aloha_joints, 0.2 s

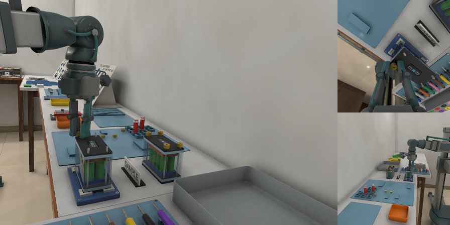R joints 66 97 34 34 0 -97 163, 267 -477 916, 0 0 -100, -75 -66 0, 19. Torso joints 586. Base. Camera -307 -379 1086, 84 -50 -19, -50 -86 9
[1.145, 1.699, 0.034, 0.034, 0.000, -1.701, 2.848, 0.19, 0.586, 0.000, 0.000, 0.000]

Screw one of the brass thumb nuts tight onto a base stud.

[1.145, 1.701, 0.034, 0.034, 0.000, -1.703, 2.847, 0.30, 0.586, 0.000, 0.000, 0.000]
